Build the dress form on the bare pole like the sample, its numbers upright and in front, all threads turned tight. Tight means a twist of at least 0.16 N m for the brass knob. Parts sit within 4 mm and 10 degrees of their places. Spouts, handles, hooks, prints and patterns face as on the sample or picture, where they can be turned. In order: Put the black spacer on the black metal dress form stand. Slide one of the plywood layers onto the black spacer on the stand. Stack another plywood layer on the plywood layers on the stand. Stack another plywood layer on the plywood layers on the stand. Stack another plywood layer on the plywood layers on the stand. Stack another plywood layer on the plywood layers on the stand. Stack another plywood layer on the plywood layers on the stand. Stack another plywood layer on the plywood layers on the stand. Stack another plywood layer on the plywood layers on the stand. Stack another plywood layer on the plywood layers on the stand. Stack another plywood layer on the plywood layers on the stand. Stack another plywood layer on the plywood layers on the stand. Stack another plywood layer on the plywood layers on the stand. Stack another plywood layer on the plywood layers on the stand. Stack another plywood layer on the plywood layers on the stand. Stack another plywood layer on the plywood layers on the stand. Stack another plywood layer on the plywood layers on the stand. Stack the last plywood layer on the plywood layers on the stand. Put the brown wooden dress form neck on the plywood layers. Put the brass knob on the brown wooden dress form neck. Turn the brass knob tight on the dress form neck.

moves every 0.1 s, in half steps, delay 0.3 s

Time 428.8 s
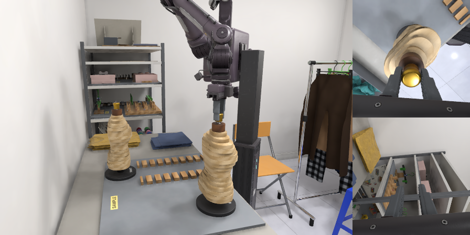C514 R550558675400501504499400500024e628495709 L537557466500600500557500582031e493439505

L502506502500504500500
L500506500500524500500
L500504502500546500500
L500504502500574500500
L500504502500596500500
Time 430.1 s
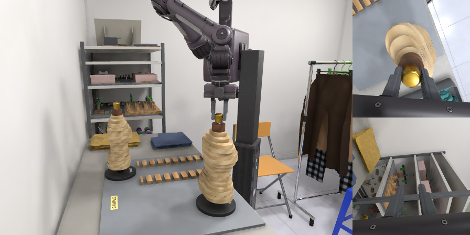C514 R550558675400501504499400500024e628495709 L537557466500600500593500462031e487447503

L501504504500606500500
L502504502500606498500
L502504502500606500500
L502504502500606500500
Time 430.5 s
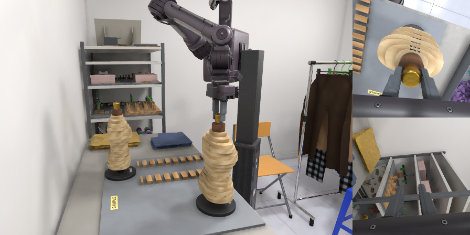C514 R550558675400501504499400500024e628495709 L537557466500600500536500407031e484451502

L502504502500608500500
L502504502500608500500
L502504502500606500500
L502504502500602500500
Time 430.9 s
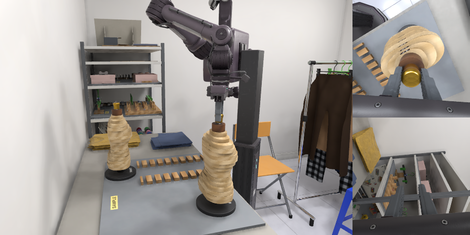C514 R550558675400501504499400500024e628495709 L537557466500600500458500409031e481455502

L502504502500584500500
L502506502500562500511
L502506502500534500500
L502506502500512500500
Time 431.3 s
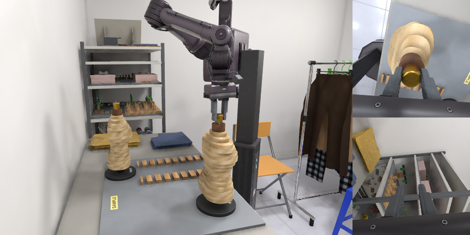C514 R550558675400501504499400500024e628495709 L537557466500600500406500467031e480459502

hold
hold
hold
hold
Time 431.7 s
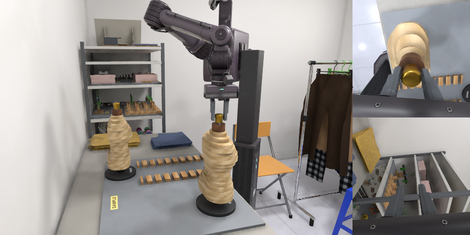C514 R550558675400501504499400500024e628495709 L537558466500600500400500495041e479460502

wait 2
L502498500500478500500
L502498500500452500500
L502500500500426500500
L502500500500406500500
